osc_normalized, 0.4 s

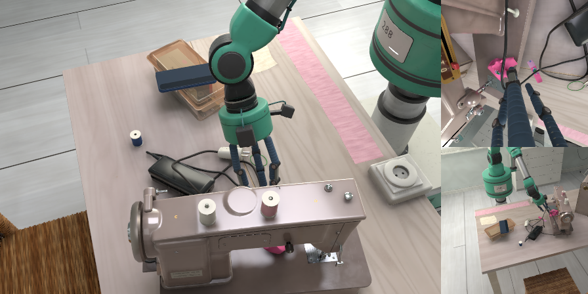R 691 343 145, -9 49 -87, 63 -64 -43, 55. Camera 925 774 965, -18 -56 -81, -95 32 -1

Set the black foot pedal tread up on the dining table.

[-0.105, -0.233, -0.051, -0.352, -0.133, 0.086, -0.05]
